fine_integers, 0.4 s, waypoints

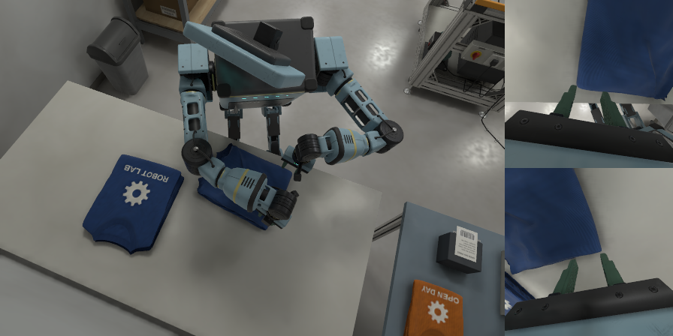R 575 -33 103, -9 -14 -99, 66 73 -16, 42. L 386 86 102, -10 -13 -99, -53 -83 17, 45. Base. Camera 855 -159 1159, -42 8 -91, 11 99 4
57539,-3338,10274,-11049,-28920,2490,4234,38594,8603,10151,28624,-8402,-833,4503,0,0,0

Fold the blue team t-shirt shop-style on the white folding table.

58037,-1853,10036,-8566,-29683,2720,4234,39216,9929,10006,28509,-8348,-918,4503,27,15,-2
